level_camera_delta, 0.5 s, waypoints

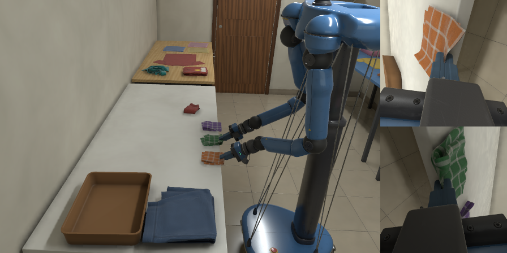R 205 938 1680, -85 53 4, -53 -85 3, 3. L 193 938 1473, -83 52 18, 53 85 -2, 3. Base. Camera 950, 1 45 89, 100 -2 0

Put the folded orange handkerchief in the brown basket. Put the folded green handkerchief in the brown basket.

R492490502500499499498 L494490500501500499499 B500499500
